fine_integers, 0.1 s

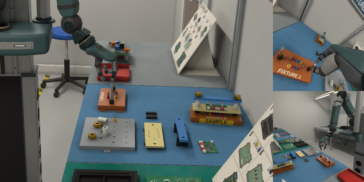R 160 415 117, -4 9 -100, 35 93 7, 8, tips 15 30 124, 15 64 126, 7 43 74. Base. Camera 1737 320 679, -93 12 -36, 11 99 4
15999,41463,11685,-5447,-30401,-1248,808,1490,3032,12407,1505,6353,12585,653,4325,7378,0,0,0

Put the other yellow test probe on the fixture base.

21255,42063,11846,-7755,-29540,-1441,836,1490,3041,12407,1491,6383,12613,647,4320,7383,-3,2,0
